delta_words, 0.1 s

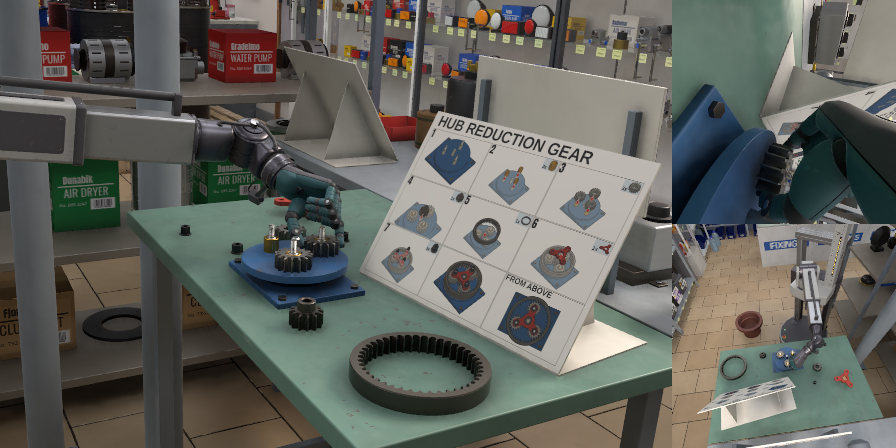R -3 421 1254, 14 59 -80, 99 -1 17, 26, tips 15 15 122, 15 78 123, 7 33 70, -8 29 64, -18 31 57. Base. Camera 480, 1 30 95, 100 -5 0

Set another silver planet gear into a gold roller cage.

R down 3 away 1 tipaway 0 close 15t501524494i503476496m500500500r500500499l501500500 B500500500
